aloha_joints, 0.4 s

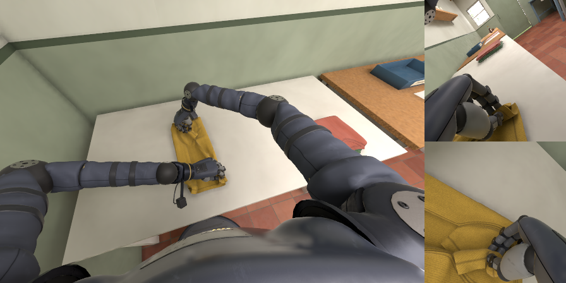R joints 72 10 -86 57 89 -64 -44, 598 -2 32, 0 -26 -97, 7 96 -26, 0, tips 16 44 122, 20 59 125, 4 58 124, -13 55 121, -28 56 109. L joints 65 31 -110 116 23 -13 38, 319 -89 29, -1 -42 -91, -9 91 -41, 0, tips 16 -44 122, 20 -59 125, 4 -58 124, -13 -55 122, -28 -56 109. Torso joints 697. Base. Head -13 55. Camera 120 -16 597, 55 -13 -82, -23 -97 0
[1.137, 0.546, -1.920, 2.029, 0.397, -0.227, 0.663, 0.00, 0.016, -0.044, 0.122, 0.020, -0.059, 0.125, 0.004, -0.058, 0.124, -0.013, -0.055, 0.122, -0.028, -0.056, 0.109, 1.263, 0.178, -1.497, 0.994, 1.553, -1.119, -0.760, 0.00, 0.016, 0.044, 0.122, 0.020, 0.059, 0.125, 0.004, 0.058, 0.124, -0.013, 0.055, 0.121, -0.028, 0.056, 0.109, 0.697, 0.000, 0.000, 0.000, -0.231, 0.966]

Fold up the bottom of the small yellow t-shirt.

[1.156, 0.563, -1.926, 2.051, 0.406, -0.228, 0.665, 0.28, 0.015, -0.022, 0.124, 0.021, -0.071, 0.126, 0.004, -0.070, 0.125, -0.013, -0.070, 0.122, -0.029, -0.072, 0.110, 1.274, 0.168, -1.492, 0.993, 1.553, -1.131, -0.750, 0.29, 0.015, 0.022, 0.124, 0.021, 0.071, 0.125, 0.004, 0.070, 0.126, -0.013, 0.067, 0.121, -0.028, 0.072, 0.109, 0.697, 0.000, 0.000, 0.000, -0.231, 0.966]
